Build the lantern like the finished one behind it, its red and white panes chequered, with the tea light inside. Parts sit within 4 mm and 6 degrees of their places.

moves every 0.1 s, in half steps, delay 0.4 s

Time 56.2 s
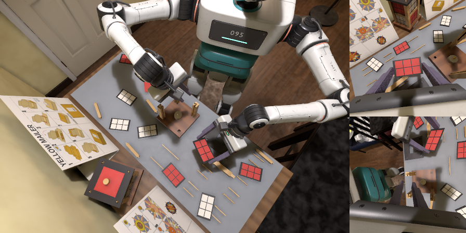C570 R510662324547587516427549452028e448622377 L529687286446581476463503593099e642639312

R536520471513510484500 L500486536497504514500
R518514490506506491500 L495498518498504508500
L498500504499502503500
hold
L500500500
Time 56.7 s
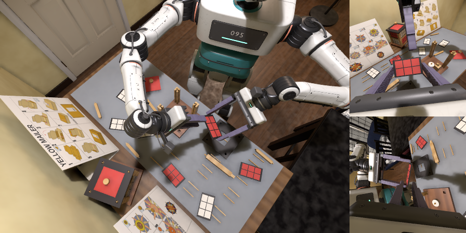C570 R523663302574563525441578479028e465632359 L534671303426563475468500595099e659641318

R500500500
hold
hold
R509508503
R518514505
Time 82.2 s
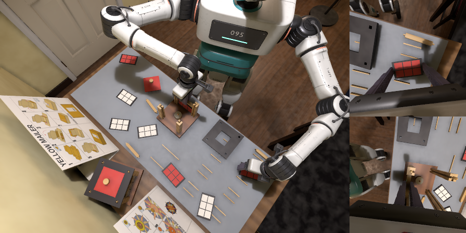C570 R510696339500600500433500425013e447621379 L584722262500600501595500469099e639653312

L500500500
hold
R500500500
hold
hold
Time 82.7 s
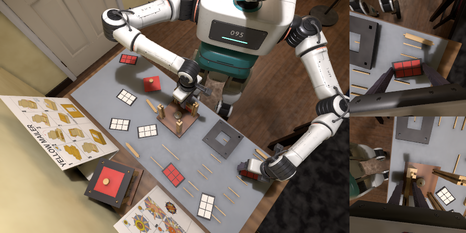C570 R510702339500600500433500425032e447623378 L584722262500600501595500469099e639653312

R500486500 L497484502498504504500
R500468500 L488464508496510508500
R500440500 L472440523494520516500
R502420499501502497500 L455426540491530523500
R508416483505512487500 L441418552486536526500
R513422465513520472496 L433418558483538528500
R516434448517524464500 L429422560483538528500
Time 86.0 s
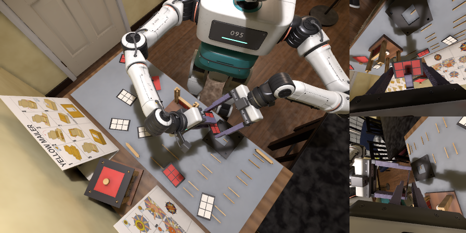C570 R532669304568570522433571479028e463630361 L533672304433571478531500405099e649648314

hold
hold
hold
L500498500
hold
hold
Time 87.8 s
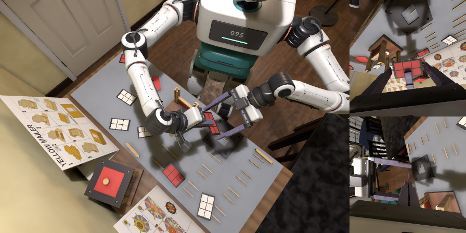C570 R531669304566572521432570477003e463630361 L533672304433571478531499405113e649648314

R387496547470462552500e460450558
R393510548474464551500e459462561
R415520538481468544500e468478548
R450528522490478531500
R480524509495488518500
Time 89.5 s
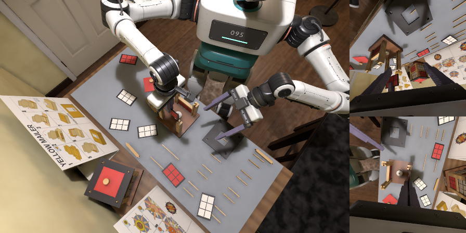C570 R492669319500600500433500426003e450612380 L533672304433571478531499405113e649648314

R500514500
R500508500
hold
hold
hold
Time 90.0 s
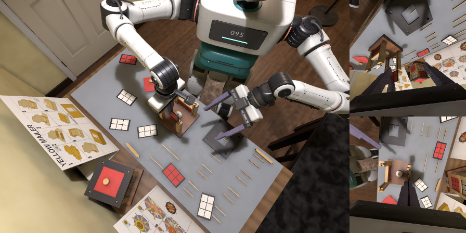C570 R491675319500600500433500426003e448615380 L533672304433571478531499405113e649648314

R500514500
R500534500
R500562500
R500580500
R500590500
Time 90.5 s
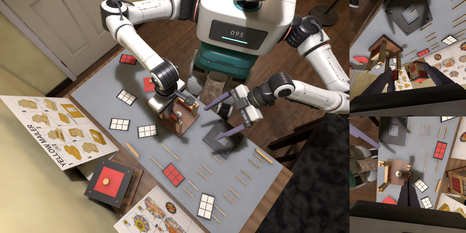C570 R491676319500600500433500426003e448615380 L533672304433571478531499405113e649648314

R500588500e496532493
R500578500
R500564500
R500542500
R500520500500500500521
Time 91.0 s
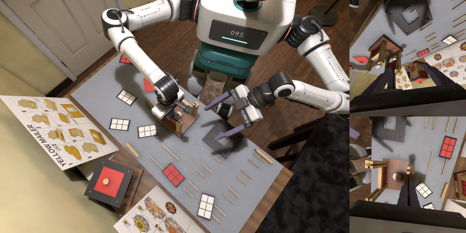C570 R492696319500600501433501426003e447623378 L533672304433571478531499405113e649648314

R500508500500500500500
hold
R500500500
hold
hold
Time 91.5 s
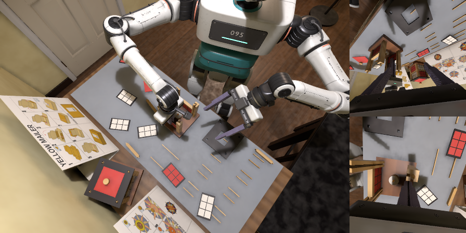C570 R491708319500600500433500426006e446628377 L533672304433571478531499405113e649648314

hold
R500488500 L500496500509494503460
R500474500 L498490501521486505460
R500454500500506500500 L497484502536474507460
R496438498500516500500 L492478503549462508500
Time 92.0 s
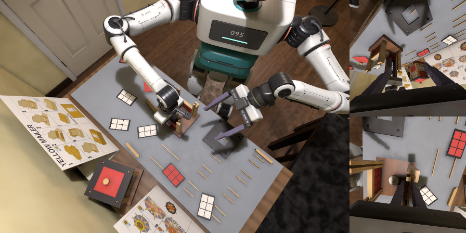C570 R492708319500600500433500426024e446629377 L533672304433571478531499405113e649648314

R486430497500526500500 L486476505559456509460
R477432494500532500500 L482474505562454509460
R459448489500534500500 L479476505562452506460
R444466485500534500500e494482516 L479478505561452505460
R436490483500534500500 L477480506562452502474
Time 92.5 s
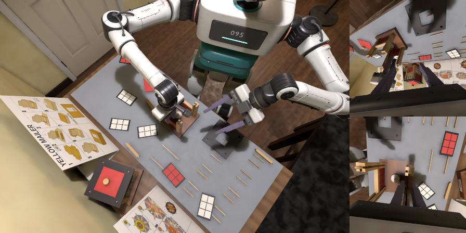C570 R490695318500600500425500433024e446623379 L531667305433573486554535423073e645647313

R433512483500534500540 L477480506560452500500
R437534482500534500540 L476480504559452499500
R443548483501534502540 L475482502561452497500
R452558486501530502540 L475482502562450495500
R462564490498524501540 L476484504560450493500
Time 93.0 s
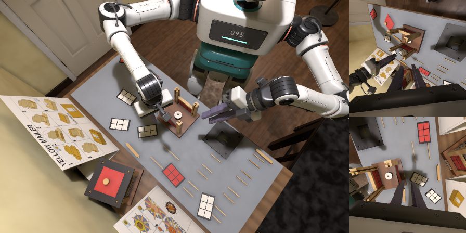C570 R478687315500600500409500458024e445620382 L526662306434575498573564477028e638645311

R471570493498514501540 L475484505559450491500
R479568495500504500540e499518498 L472484505560450489500e467478498
R491552497500500500528e499518498 L473486503558452485500
R496532498 L475486505558452482500
R500516500 L473486506558450482500
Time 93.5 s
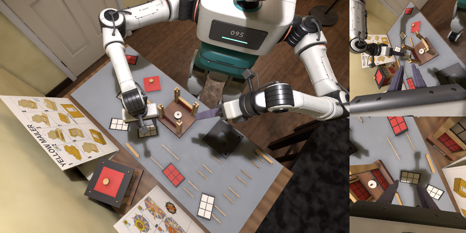C570 R464702312500600500401500484074e442626383 L519657307436576512571553547028e629642309

L472488505557450481500
L473488503556450479500
L473488503556450476500
L472490505555452475500
L471494503554452473500
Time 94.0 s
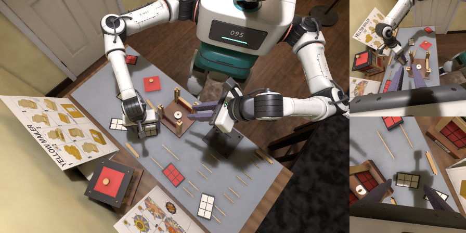C570 R462712311500600500401500484113e442631382 L512653309439575525541503591028e619636309

L471494503553452471500
L472498505554452469500
L473506503551454468500
L478512503546458469500
L488512503534468475500
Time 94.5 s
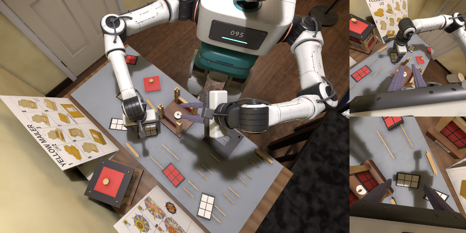C570 R462712311500600500401500484113e442631382 L504650310443573537493450586028e607631311

L497510502520480484500
R500500500 L500506500510490493500
hold
hold
hold
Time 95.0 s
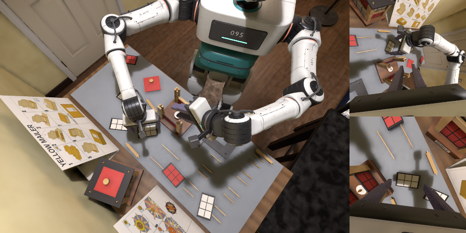C570 R462712311500600500401500484113e442631382 L499652311448571547449430549028e596629314

hold
R500508500
R500516500
R500530500
R500538500
R500540500
R500534500
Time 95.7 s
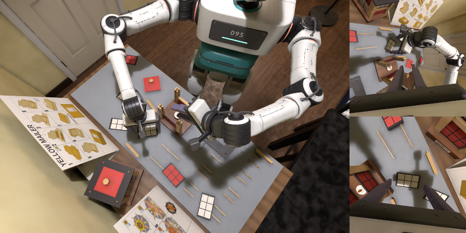C570 R462713311500600500401500484113e442632382 L499653311447571547447429547028e596630314

R500524500
R500512500
R500504500
hold
hold
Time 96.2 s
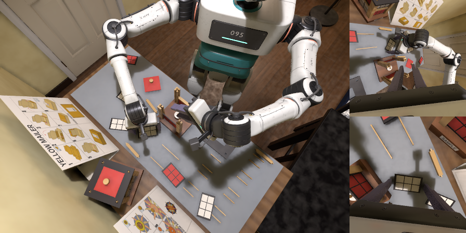C570 R462722311500600501401500484113e442636381 L499653311447571547448429547028e596630314

R500502500500500500477
hold
hold
hold
hold
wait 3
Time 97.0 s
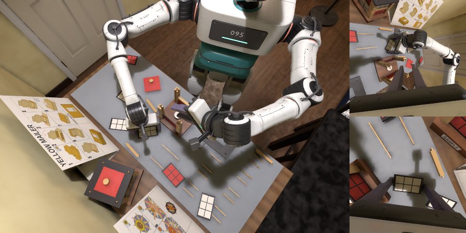C570 R462723311500600500401500484113e442636381 L499653311447571547448429547028e596630314

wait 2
R500484500
R500460500499498498500
R502422499493490493500
R504394499485482486500
R508376502477474477500
R512374504470466474500e468476575
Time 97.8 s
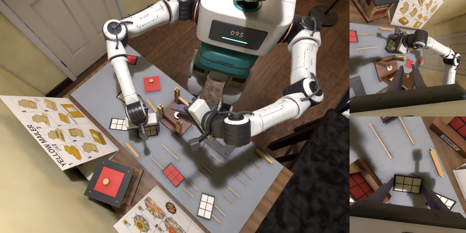C570 R462721311500600500401500484099e442636381 L499653311447571547448429547028e596630314

R515374512466464475500
R519374521463464474500 L498500501
R523380535462466475500 L486498512
R529390550461468478500 L469496528
R539418568461470481500 L444504550
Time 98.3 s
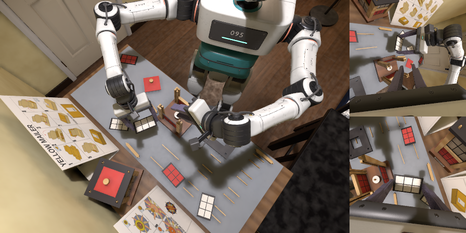C570 R464691312519597482409510461099e436629395 L499653311447571547448429547028e596630314

R544450576460472484500 L430514564
R537490555469480487500 L440520555
R526518524482488491500 L462522533
R514520503492494496500 L483516511
hold
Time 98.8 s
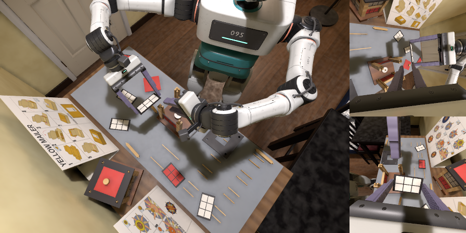C570 R473663325545579458427505432099e430632420 L490653319448571547448429548028e592629316

R500502500 L500498500
hold
hold
hold
hold
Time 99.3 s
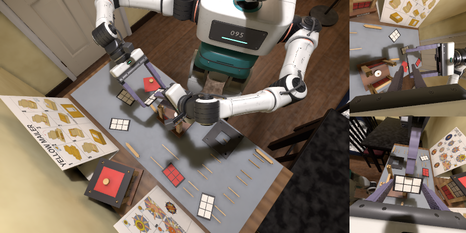C570 R477664330552571452433500426099e430637434 L483657325448571547447429547028e586631318

hold
L495508503
L488516511
L481526518
L477532520
L482526517
L490514509
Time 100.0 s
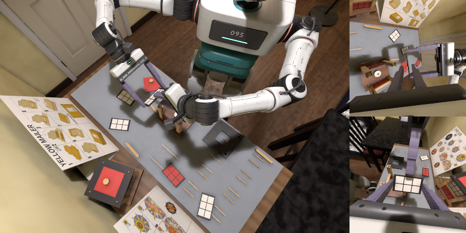C570 R477664330552571452433500426099e430637433 L482658326447571547448429547028e586631318

hold
hold
L500500500500500500472
hold
L500500500
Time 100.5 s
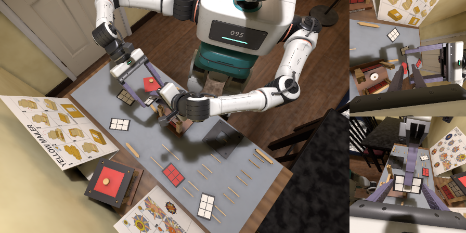C570 R477664330552571452433500426099e430637433 L478663330448571547448429547028e583634319

hold
hold
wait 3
R498498501500500500514
hold
hold
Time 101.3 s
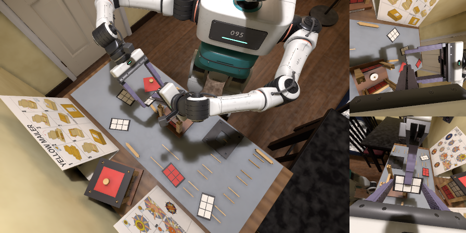C570 R477665330552571452433500426099e430637433 L478663330447571547448429548003e583634319

R500500500
R494496502 L505496497498500497500
R481488503501500502500 L515490490492500491500
R463496484505500504500 L535486484482500481500
R446518445508500509500 L564482476472500469500
R437544414511502512460e500478411 L585488472466500460500
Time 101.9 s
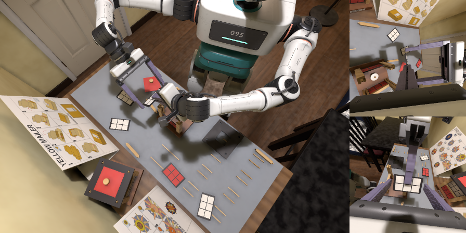C570 R476664330552571452433500426113e430637433 L478663329448571547447430548003e583634319

R440562403513504513460e506480402 L597500473463500455500
R442570404512504514460e513488397 L598516480463500455500
R448580405513504515500 L591532485461500456500
R452588407511504517460 L569540487468500464500
R455596412510504515460 L539536493480500475500
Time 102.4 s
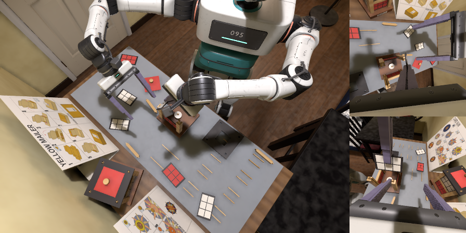C570 R463671315546578458432501427113e430633417 L496661323472593525431463562003e586619321

R460602423510504515460 L515524497490502485500
R467608438510504515460 L504510499496502493500
R478596457509504513500
R488570479505504511475
R494540492
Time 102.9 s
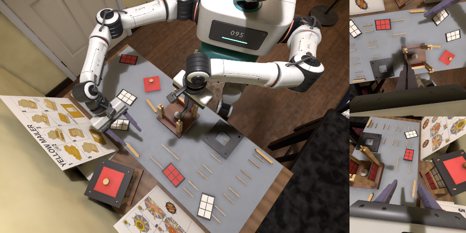C570 R451692293537587466430502428073e436635393 L511669320499600501425498567003e587614323

L498500501
R499504498
hold
hold
hold
